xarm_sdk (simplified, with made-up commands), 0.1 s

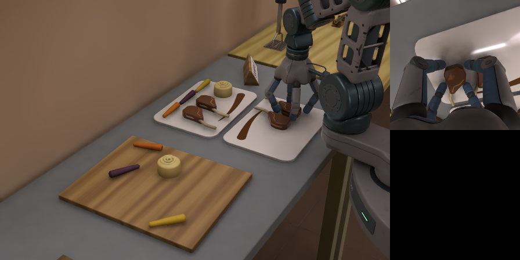R 270 -317 31, 0 -1 -100, 100 -9 0, 63, tips 0 -41 157, 41 0 158, 0 41 158, -42 0 158. Base. Camera 575 990 772, -2 -85 -53, -100 3 -1
arm.set_servo_cartesian([269.7, -316.5, 30.9, -179.9, 0.4, 84.9])
arm.set_gripper_position(333)
arm.move_thumb(0.0, -41.0, 157.3)
arm.move_index(40.8, 0.0, 157.5)
arm.move_middle(0.0, 40.9, 157.8)
arm.move_ring(-41.7, 0.0, 157.9)
base.move(0.0, 0.0, 0.0)

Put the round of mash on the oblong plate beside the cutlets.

arm.set_gripper_position(357)
arm.move_thumb(0.0, -42.9, 157.2)
arm.move_index(43.6, 0.0, 157.5)
arm.move_middle(0.0, 43.3, 157.8)
arm.move_ring(-43.3, 0.0, 157.9)
